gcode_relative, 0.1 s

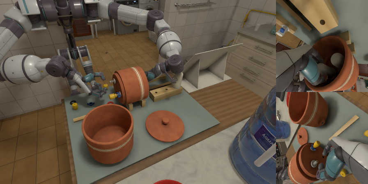R 694 91 149, -3 99 -16, 55 -12 -83, 20, tips 24 30 134, 25 86 136, 9 54 92. L 710 250 156, -14 -98 12, 61 0 80, 41, tips 22 -28 153, 30 -88 154, 6 -90 154. Base. Camera 1372 -51 656, -68 35 -64, 44 90 2

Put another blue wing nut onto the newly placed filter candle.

T1 G91 G1 X-1.8 Y-5.6 Z-3.4 A-3.6 B-1.4 C1.7 S20.2
T2 G91 G1 X0.0 Y0.0 Z0.0 A0.0 B0.0 C0.0 S25.5
